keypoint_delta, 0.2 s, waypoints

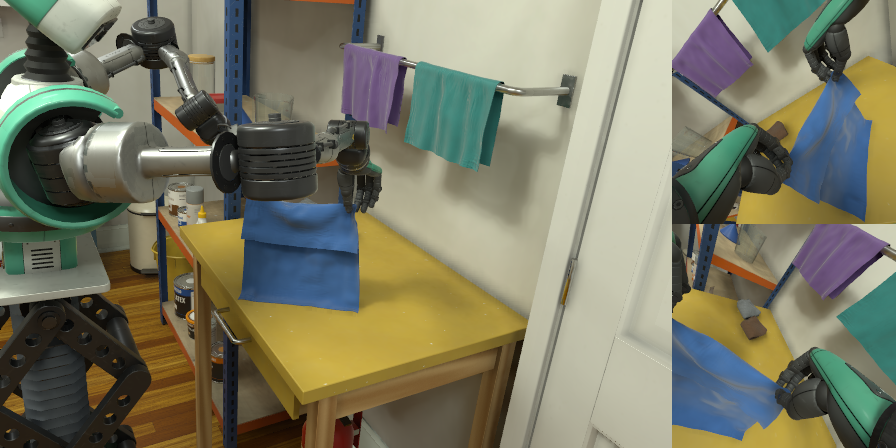R 61 429 1145, 3 99 11, 28 -12 95, 0, tips 16 44 122, 21 57 125, 4 55 124, -13 52 122, -28 54 110. L -138 429 1193, 9 99 8, -74 12 -66, 0, tips 15 -48 121, 21 -56 125, 4 -56 125, -12 -52 121, -28 -54 109. Base. Camera 1515, 3 38 92, 100 -7 0

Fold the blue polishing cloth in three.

R492488487501500502505499501t500509496i499491497m500498499r500500500l500501500 L501488516499500498509499499t501493497i500507497m500502499r500500500 B500500500
